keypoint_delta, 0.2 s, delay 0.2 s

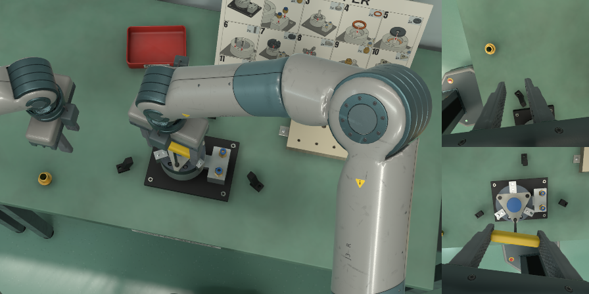R -79 1109 371, 0 100 0, 92 0 -40, 79. L -294 1169 415, 0 100 0, 20 0 98, 36. Base. Camera 1328, 1 95 32, 100 -1 0

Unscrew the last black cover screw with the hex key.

R501500500582501549414500451 L500500500 B500500500
